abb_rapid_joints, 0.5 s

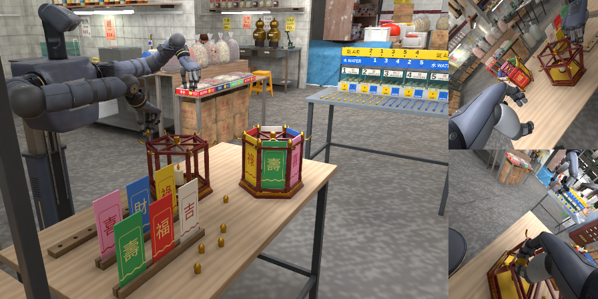R joints 96 38 -91 108 110 -56 -25, 452 -20 245, 0 1 -100, 0 100 1, 10, tips 15 33 124, 23 58 126, 6 58 125, -10 43 56, -22 42 51. L joints 87 84 -60 117 99 -78 5, 447 339 352, 0 0 -100, -87 50 0, 40, tips 15 -19 124, 23 -75 126, 7 -74 125, -10 -41 66, -22 -39 60. Torso joints 727. Base. Camera 1222 -1136 652, -36 87 -34, 93 38 -1
T_ROB_R: MoveAbsJ [95.8,37.8,-91.5,107.8,109.5,-55.6,-24.7], vmax, fine, tool0;
T_ROB_R: g_MoveTo 10.1;
T_ROB_R: Set_thumb [15.1,32.9,124.2];
T_ROB_R: Set_index [23.4,57.6,125.8];
T_ROB_R: Set_middle [6.0,58.4,125.5];
T_ROB_R: Set_ring [-10.1,43.4,55.6];
T_ROB_R: Set_little [-22.0,42.3,50.8];
T_ROB_L: MoveAbsJ [87.3,83.6,-59.9,116.5,99.2,-77.6,5.2], vmax, fine, tool0;
T_ROB_L: g_MoveTo 40.0;
T_ROB_L: Set_thumb [15.3,-19.3,124.3];
T_ROB_L: Set_index [23.4,-74.6,125.8];
T_ROB_L: Set_middle [6.6,-74.0,125.3];
T_ROB_L: Set_ring [-9.9,-40.5,65.8];
T_ROB_L: Set_little [-21.5,-39.1,59.8];
Set_torso [726.8];
Set_base [0.0,0.0,0.0];

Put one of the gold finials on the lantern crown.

T_ROB_R: MoveAbsJ [93.1,38.8,-92.2,109.0,107.0,-52.7,-25.5], vmax, fine, tool0;
T_ROB_R: g_MoveTo 0.0;
T_ROB_R: Set_thumb [16.2,44.6,120.5];
T_ROB_R: Set_index [22.9,51.8,123.6];
T_ROB_R: Set_middle [5.5,52.8,123.4];
T_ROB_R: Set_ring [-10.2,43.7,55.5];
T_ROB_R: Set_little [-21.6,42.2,50.7];
T_ROB_L: g_MoveTo 40.2;
T_ROB_L: Set_thumb [15.3,-19.4,124.3];
T_ROB_L: Set_middle [6.6,-73.8,125.2];
T_ROB_L: Set_ring [-9.9,-40.6,65.9];
T_ROB_L: Set_little [-21.3,-39.1,59.8];
Set_base [-0.1,0.0,0.0];
